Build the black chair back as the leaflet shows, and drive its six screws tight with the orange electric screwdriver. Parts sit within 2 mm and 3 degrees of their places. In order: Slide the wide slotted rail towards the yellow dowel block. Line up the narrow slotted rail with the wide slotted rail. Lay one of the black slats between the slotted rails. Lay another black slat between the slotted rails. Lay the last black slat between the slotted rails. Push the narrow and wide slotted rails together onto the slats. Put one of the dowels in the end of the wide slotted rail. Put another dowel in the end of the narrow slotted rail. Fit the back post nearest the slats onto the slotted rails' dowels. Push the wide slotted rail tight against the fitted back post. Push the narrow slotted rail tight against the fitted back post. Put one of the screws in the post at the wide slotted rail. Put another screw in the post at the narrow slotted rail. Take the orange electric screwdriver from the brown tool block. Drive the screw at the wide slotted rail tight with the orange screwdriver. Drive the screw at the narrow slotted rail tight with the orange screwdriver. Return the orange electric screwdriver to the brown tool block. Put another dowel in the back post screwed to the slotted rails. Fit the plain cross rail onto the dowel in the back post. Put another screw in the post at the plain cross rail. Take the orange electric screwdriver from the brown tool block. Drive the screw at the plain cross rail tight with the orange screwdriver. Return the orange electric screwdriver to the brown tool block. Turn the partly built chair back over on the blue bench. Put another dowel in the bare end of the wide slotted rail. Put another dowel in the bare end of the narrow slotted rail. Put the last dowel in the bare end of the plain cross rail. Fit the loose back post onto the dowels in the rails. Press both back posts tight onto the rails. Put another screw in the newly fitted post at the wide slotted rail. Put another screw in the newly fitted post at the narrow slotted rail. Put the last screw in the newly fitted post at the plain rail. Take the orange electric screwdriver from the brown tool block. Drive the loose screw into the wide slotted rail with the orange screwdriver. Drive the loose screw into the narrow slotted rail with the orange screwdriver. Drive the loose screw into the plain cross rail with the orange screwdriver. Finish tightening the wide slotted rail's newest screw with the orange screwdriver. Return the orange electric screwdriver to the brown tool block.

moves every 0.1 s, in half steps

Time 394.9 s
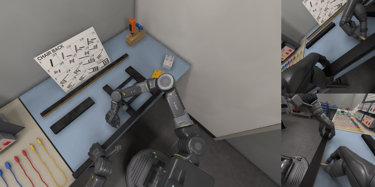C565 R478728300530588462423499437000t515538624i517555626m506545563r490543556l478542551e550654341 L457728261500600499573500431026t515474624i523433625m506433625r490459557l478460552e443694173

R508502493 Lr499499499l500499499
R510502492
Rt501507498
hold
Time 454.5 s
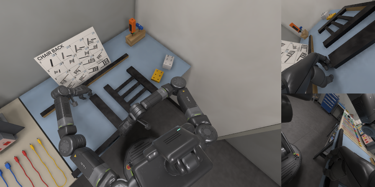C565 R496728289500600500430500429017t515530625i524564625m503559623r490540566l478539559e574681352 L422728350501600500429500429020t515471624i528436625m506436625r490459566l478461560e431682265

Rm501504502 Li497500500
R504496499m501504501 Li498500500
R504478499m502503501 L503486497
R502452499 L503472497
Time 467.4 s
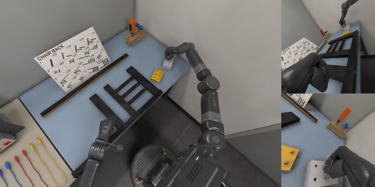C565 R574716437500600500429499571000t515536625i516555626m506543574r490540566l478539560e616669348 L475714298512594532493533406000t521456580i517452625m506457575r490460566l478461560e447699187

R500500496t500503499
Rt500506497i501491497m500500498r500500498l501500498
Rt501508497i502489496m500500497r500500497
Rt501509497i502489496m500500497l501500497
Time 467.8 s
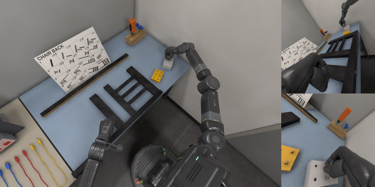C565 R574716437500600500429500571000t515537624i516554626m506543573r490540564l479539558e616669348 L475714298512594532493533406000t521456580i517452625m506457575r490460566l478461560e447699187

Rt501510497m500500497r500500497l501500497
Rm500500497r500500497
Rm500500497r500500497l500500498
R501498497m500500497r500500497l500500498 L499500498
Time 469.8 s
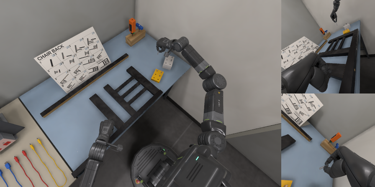C565 R551688432496597525428480567000t515537624i517553626m506545563r490542556l478542551e620661347 L474716298511594532494533406000t521456580i517452625m506457575r490460566l478461560e447700186

R398468470531496507500
R397468468533496506500e470496506
R399470469533498506500
R399468467533498508500
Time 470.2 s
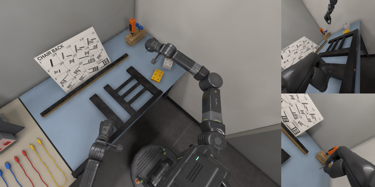C565 R526680426491587549428460557000t515537624i517553626m506545563r490542556l478542551e614660348 L474716298511594532494533406000t521456580i517452625m506457575r490460566l478461560e448700186

R403474461532496509500
R407478451532496509500
R421490432530496512500t503510497r500501500
R442504413527496515500e494532500
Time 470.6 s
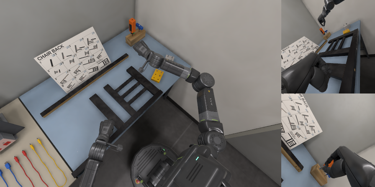C565 R506676417484573567430444544000t515537624i517553626m506545563r490542556l478542551e606664349 L474717298511594532494533406000t521456580i517452625m506457575r490460566l478461560e448700186

R469516400523494519500
R491526396516494519500
R504530397510494520500
R510536395507494519500
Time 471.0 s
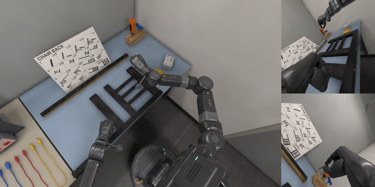C565 R501680399473562574436431534000t516537624i517553626m506545563r490543556l478542551e610673348 L474716298511594532494533406000t521456580i517452625m506457575r490460566l478461560e447700186

R512536396507494517500e522534491
R512538396509494516500e516534491
R511536397509494516500e507538491
R511538397507494517500e503544490
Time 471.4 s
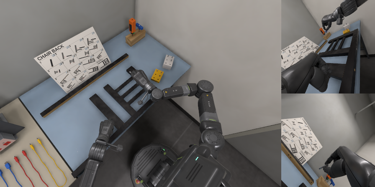C565 R503687377462553576444422526000t516537624i517553626m506545563r490543556l478542551e614681346 L474716298511594532494533406000t521456580i517452625m506457575r490460566l478461560e447700186

R511536399507494519500e496546489
R512540396509494518500e489550487
R511538397509494516500
R510540395509494516500
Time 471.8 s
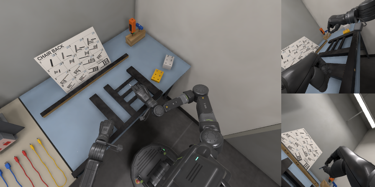C565 R505695352450541576455413518000t516537624i517553626m506545563r490543556l478542551e612691344 L474716298511594532494533406000t521456580i517452625m506457575r490460566l478461560e447700186

R511540397509494516500
R511538399509494516500e470562473
R511540397507496519500e464564469
R510540395507494519500e462566464
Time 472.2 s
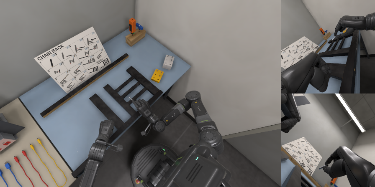C565 R506703330442530576466407511000t516537624i517553626m506545563r490543556l478542551e606704338 L474716298511594532494533406000t521456580i517452625m506457575r490460566l478461560e447700186

R508540396509494518500e464568458
R510538399510494515500e464564454
R509538398509494516500e464562448
R509538398509494518500e465558445
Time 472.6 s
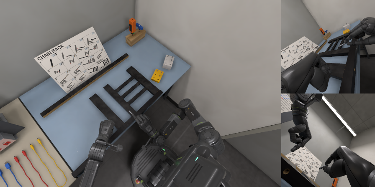C565 R508711309435518574478403504000t516537624i517553626m506545563r490543556l478542551e599718329 L474716298511594532494533406000t521456580i517452625m506457575r490460566l478461560e447700186

R510540395509494518500e463558439
R511538397509494518500e476560430
R507536405507494517500e489558425
R505536416506494515500e492546432
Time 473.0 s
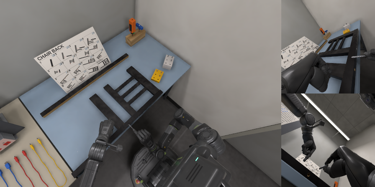C565 R509718287431504572491400497000t516537624i517553626m506545563r490543556l478542551e594730314 L474716297511594532494533406000t521456580i517452625m506457575r490460566l478461560e447700186

R499538449504496509500e500532451
R494538481502498506500t501510497i501491497e508522467
R491536504e508510482
R491530510
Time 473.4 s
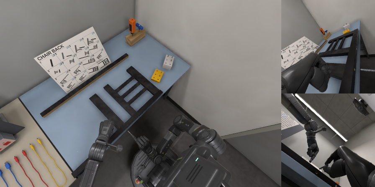C565 R508726281429499571496400495000t516537624i517554626m506545563r490543556l478542551e594736306 L474716297511594532494533406000t521456580i517452625m506457575r490460566l478461560e447700186

R494518507
R499506503
hold
hold
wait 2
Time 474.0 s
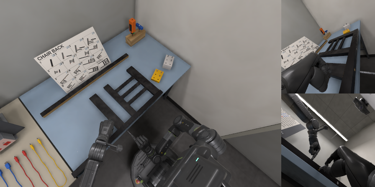C565 R507729281429499571496400495000t516537624i517554626m506545563r490543556l478542551e594736306 L474716297511594532494533406000t521456580i517452625m506457575r490460566l478461560e448700186

R503498503 L503496503
hold
hold
hold
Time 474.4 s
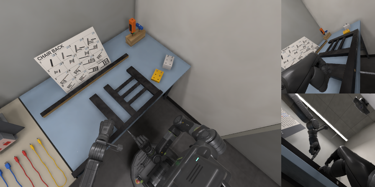C565 R507729282429499571496400495000t516537624i517554626m506545563r490543556l478542551e594735306 L474716298511594532494533406000t521456580i517452625m506457575r490460566l478461560e448700187

R500500504503500503500 L502516499
R496498510506500504500 L501534497
R494498511506500504500 L499536498
R495498509504500505500 L500526500
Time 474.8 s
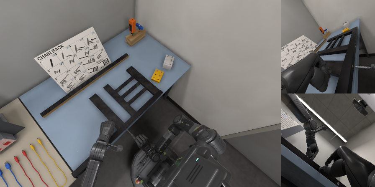C565 R506729284429495571498400491000t516537624i517554626m506545563r490543556l478542551e593735307 L474722298511594532494533406000t521456580i517452625m506457575r490460566l478461560e449702185

L502520499
L504518499
L503516497i500501500
hold
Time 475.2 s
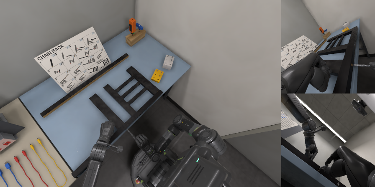C565 R506728284429494571499400491000t516537624i517554626m506545563r490543556l478542551e593735307 L474723297511594533494534406000t521456580i517451625m506457575r490460566l478461560e449703184

hold
hold
hold
R501498502
R498498505
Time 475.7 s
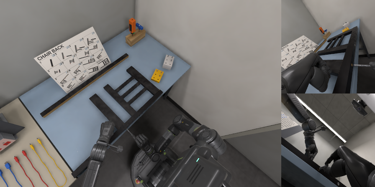C565 R506728284429494571499400491000t516537624i517554626m506545563r490543556l478542551e593735307 L474723297511593534494534406000t521456580i517452625m506457575r490460566l478461560e449703184

R496498506
R496498506t500510497i501490497
hold
R497500503
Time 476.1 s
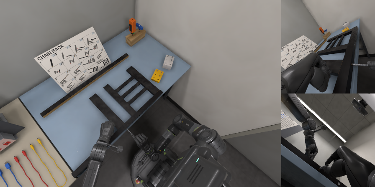C565 R505728285429494571499400491000t515537624i516554626m506545563r490543556l478542551e593735307 L474723297511593534494534406000t521456580i517452625m506457575r490460566l478461560e449703184

R497500503
R498498505
hold
R499498503
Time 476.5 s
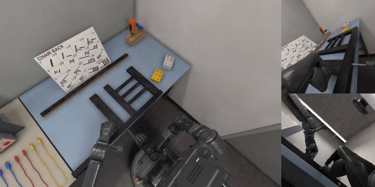C565 R505728285429494571499400491000t515537624i516553626m506545563r490543556l478542551e592734308 L474723297511593534494534406000t521456580i517452625m506457575r490460566l478461560e449703184

R497500503
hold
R497498503
R497498503
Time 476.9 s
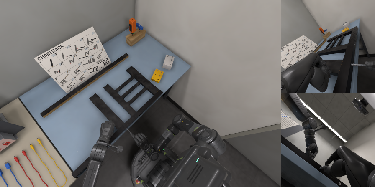C565 R504728286429494571499400491000t515537624i516553626m506545563r490543556l478542551e592734308 L474723297511594534494534406000t521456580i517452625m506457575r490460566l478461560e449703184

hold
Li500501499
hold
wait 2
R493498509
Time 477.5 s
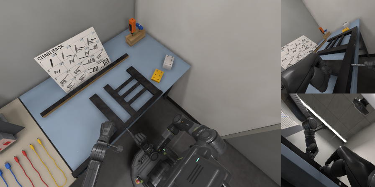C565 R504728286429494571499400491000t515537624i516553626m506545563r490543556l478542551e592734308 L474724298511594534494534406000t521456580i517452624m506457575r490460566l478461560e449703184

R488498513
R485498517
R486500514
R488500513
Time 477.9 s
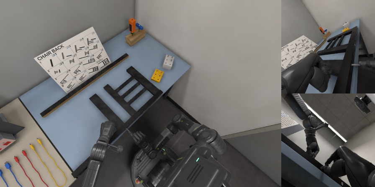C565 R501728289429494571499400491000t515537624i516553626m506545563r490543556l478542551e591734309 L474724298511594534494534406000t521456580i517453624m506457575r490460566l478461560e449703184

R489498511
R492498507
hold
Li499500500
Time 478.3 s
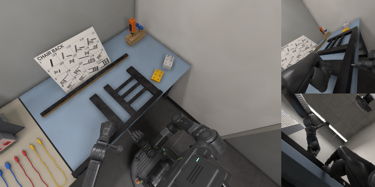C565 R500728290429494571499400491000t515537624i516553626m506545563r490543556l478542551e590733309 L474723298511594534494534406000t521456580i517452624m506457575r490460566l478461560e449703184

Li499499500
Rt501508498i501493498 L502512499i499498500
Rt500503499i500498499 L502504499i499497500
Rt500499500i500501500 L503492501i499496501
Rt500499500 L503476501i499495501
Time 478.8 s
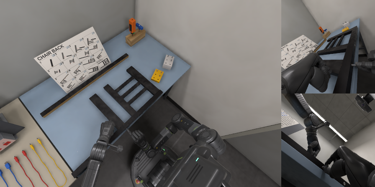C565 R499728290429494571499400491000t514534625i516553626m506545563r490543556l478542551e590733309 L474723298512594532494533406000t521456580i517452624m506457575r490460566l478461560e449703185

Rt500499499i499503500 L503460501
Rt500499499i499504500 L502458499i499498501
Rt501496500i499510500m500500502r500499501l500499501 L502468499i500499500
Rt501490500i498521499m500499506r500500503 L502482499i500501500
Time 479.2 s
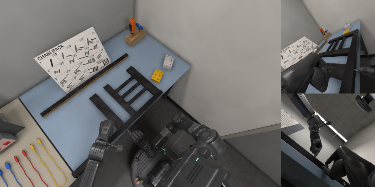C565 R499728290429494571499400491002t514532624i516555626m506545563r490543556l478541551e590733309 L474716298511594532494533406000t521456580i517451625m506457575r490460566l478461560e448700186

Rt501491500i499516498m500500506r500499504l500499504
Rt500496500i499507499m500500503r500497504
Rt500502500i500498500m500500502r500498506l501499506
R506498498m500500502 L502494499
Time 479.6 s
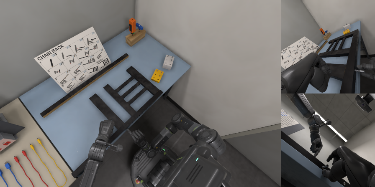C565 R499728290429494571499400491015t515526624i515568625m506544569r490540563l478540556e590733309 L474715297511594532494533406000t521456580i517452624m506457575r490460566l478461560e447700187

R518494486t500502500l501499504 L499474498
R529486476t500497500i500503500m500500502r500500502l500500502 L494454491497502503500
R536460482t500491500i500509500m500500502 L475446469492502512500
R535432497t500485500i500514500m500500502l500500501e519486527 L454450445486502519500
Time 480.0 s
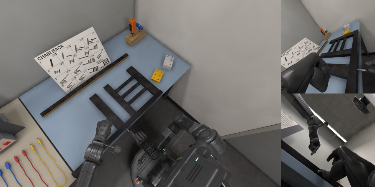C565 R505723287429495571499400491021t515522625i515573625m506544572r490540565l478539559e593734309 L470707293506596529492529405000t521456580i517452624m506457575r490460566l478461560e445695186

R533410508t500485500i500514500m500500502e517478538 L442458430484502524500
R529404514t500490500m500500502e517476538 L438466426482504524500
R525418514m500500502 L437466424482504524500
R518444508 L438466426482502524500
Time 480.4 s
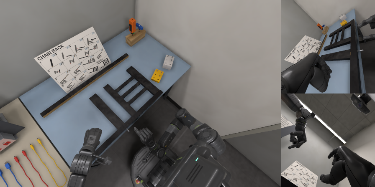C565 R510705289429495571499400492039t515510625i515584625m506544574r490540566l479539560e597729316 L456700277490598517486515402000t521456580i517452624m506457575r490460566l478461560e442684176

R510474503 L441470429481502523500
L443472432481502523500
L453476446486502519500
R503498501 L471482464490502513500
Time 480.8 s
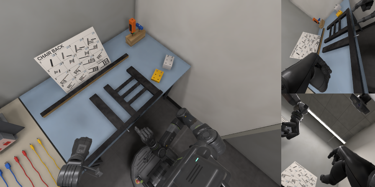C565 R511703289429494571499400491040t515509625i515584625m506544574r490540566l479539560e598729317 L444694264476597506483502401000t521456580i517452624m506457575r490460566l478461560e443677167

R503498501 L486490482
hold
hold
hold
R506482519503502497500
